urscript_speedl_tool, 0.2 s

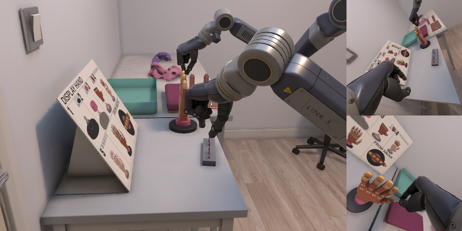R 46 291 1146, -9 98 18, -99 -10 3, 0, tips 15 38 125, 17 49 125, 6 45 63, -10 43 56, -22 42 51. L 74 271 590, -10 98 17, 49 20 -85, 11, tips 15 -28 124, 15 -66 126, 6 -44 74, -10 -40 66, -21 -39 59. Base. Camera 494, 0 38 92, 100 0 0

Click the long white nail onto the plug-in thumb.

speedl(in_tool([0.000, 0.004, 0.007, 0.06, -0.02, 0.05]), a=5) # right
rq_move(255) # right
set_thumb([0.000, 0.000, 0.000]) # right
set_index([0.000, 0.000, 0.000]) # right
set_middle([0.000, 0.000, 0.000]) # right
set_ring([0.000, 0.000, 0.000]) # right
set_little([0.000, 0.000, 0.000]) # right
speedl(in_tool([0.000, 0.000, 0.000, 0.00, 0.00, 0.00]), a=5) # left
rq_move(226) # left
set_thumb([0.000, 0.000, 0.000]) # left
set_index([0.000, 0.000, 0.000]) # left
set_middle([0.000, 0.000, 0.000]) # left
set_ring([0.000, 0.000, 0.000]) # left
set_little([0.000, 0.000, 0.000]) # left
set_base([0.000, 0.000, 0.00])
